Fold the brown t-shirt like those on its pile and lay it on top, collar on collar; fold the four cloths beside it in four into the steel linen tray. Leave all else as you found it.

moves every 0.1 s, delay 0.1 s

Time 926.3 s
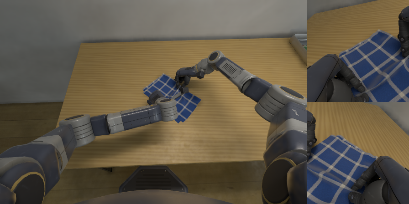C560 R529665368482595475417499556000t517535625i518550625m507544569r490540561l479540555e583592300 L506665344525595518559500419001t517473624i518458623m506456570r490460562l479460556e434615290 E500560

R499491499m500500497l500500498 L499491500501500501500t500482495m500500497r500500497l500500498e499496505
R499486499501500501500t500518494i502485493m500500497r500501497l500500498 L499486499t500482495m500500497l500500498e499496505
R499482498t499513496i500490496m500500497l500500498 L500482497m500500497r500499497l500499498
R500480498t499511497i501492497m500500497l500501498 L500481498501500501500m500500497l500499498
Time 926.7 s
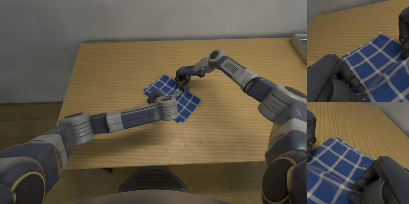C560 R529661367481595476417498556000t516535625i517550625m507544566r490540558l479540553e586590298 L506661343524595519559501419001t516472624i518457623m506456566r490460559l479460553e434614291 E500560

R500480499501500501500m500501498r500501499 L499481499
R499481499t500510497 L499481500m500499498r499499499l500499499
R499482499r499502499 L499482500501500500500l500499499
R500484499 L500485499r500499499
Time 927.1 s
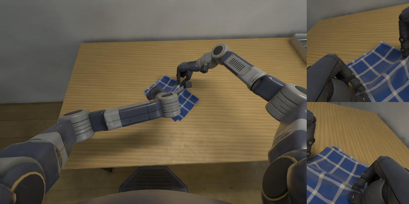C560 R529653367480595477417497556000t516535625i517551625m507545563r490542557l478541551e590587297 L506653343523595520559502419001t516472624i518457623m506456563r490459557l478458552e434612293 E500560

R499488499 L499488499r500499499
R499491499e502494502 L499491499
Re501495502 L499495499500500501500r500499499
R500498499
